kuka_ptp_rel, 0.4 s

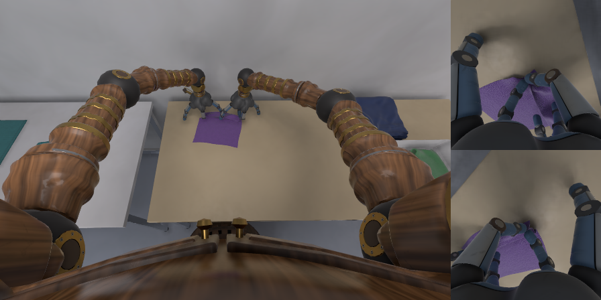R joints 23 66 -99 61 72 -69 -145, 791 -112 835, 2 3 -100, -99 -15 -3, 0, tips 0 -12 174, 116 0 177, 0 8 172, -115 0 177. L joints 12 75 -121 48 101 -57 -134, 813 110 816, -1 -1 -100, 99 16 -1, 0, tips 0 11 175, 115 0 177, 0 -6 172, -116 0 177. Torso joints 478. Base. Camera 105 -2 1703, 46 -1 -89, -3 -100 0

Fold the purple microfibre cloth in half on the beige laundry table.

R: GRIP(0.0)
L: PTP_REL {A1 0.21, A2 0.17, A3 0.02, A4 0.37, A5 -0.09, A6 -0.05, A7 0.14}
